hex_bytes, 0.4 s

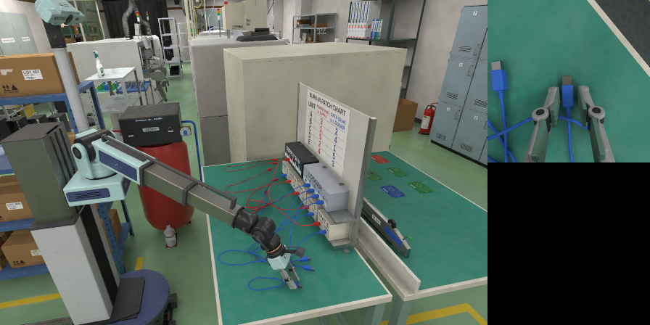R 144 841 733, 45 87 -21, -42 0 -91, 24. Base. Camera 861, -2 44 90, 100 4 0

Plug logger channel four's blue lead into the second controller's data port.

800800800800800800FFD800800800
